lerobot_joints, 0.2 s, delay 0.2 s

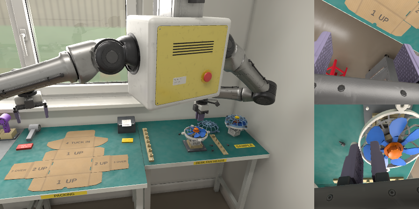R joints -23 52 -9 120 42 -81 131, 265 -392 929, 0 0 -100, -98 21 0, 15. L joints -8 79 -6 117 74 -83 27, 360 480 1100, 0 0 -100, 0 -100 0, 94. Torso joints 544. Base. Camera -605 426 1540, 79 -46 -41, -49 -87 3
{"right_j1.pos": -23.1, "right_j2.pos": 52.4, "right_j3.pos": -9.1, "right_j4.pos": 119.8, "right_j5.pos": 42.0, "right_j6.pos": -81.0, "right_j7.pos": 130.7, "right_grip.pos": 16, "left_j1.pos": -8.0, "left_j2.pos": 78.7, "left_j3.pos": -5.7, "left_j4.pos": 116.6, "left_j5.pos": 73.7, "left_j6.pos": -83.0, "left_j7.pos": 27.4, "left_grip.pos": 100, "t1.pos": 543.5, "forward.pos": 0.0, "left.pos": 0.0, "turn_left.pos": 0.0}

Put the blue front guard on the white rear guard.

{"right_j1.pos": -12.5, "right_j2.pos": 54.9, "right_j3.pos": -13.1, "right_j4.pos": 101.2, "right_j5.pos": 49.2, "right_j6.pos": -73.9, "right_j7.pos": 106.9, "right_grip.pos": 16, "left_j1.pos": -8.2, "left_j2.pos": 78.9, "left_j3.pos": -5.5, "left_j4.pos": 116.6, "left_j5.pos": 73.8, "left_j6.pos": -82.9, "left_j7.pos": 27.4, "left_grip.pos": 100, "t1.pos": 542.7, "forward.pos": 0.0, "left.pos": 0.1, "turn_left.pos": 0.0}
